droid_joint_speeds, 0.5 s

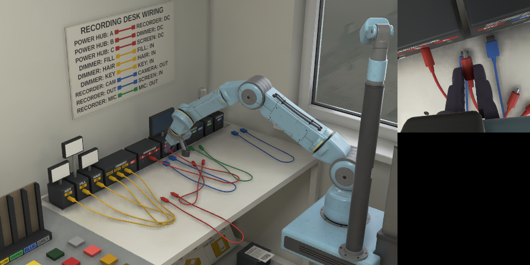R joints -9 55 -2 71 -18 30 14, 791 77 73, 50 -4 -87, -8 -100 0, 12. Torso joints 522. Base. Camera -686 1741 1155, 57 -71 -41, -78 -62 1

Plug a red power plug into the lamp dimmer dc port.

[-0.37, 0.16, -0.10, -0.33, -0.05, 0.25, 0.14, 1.00, 0.000, 0.000, 0.000, 0.000]
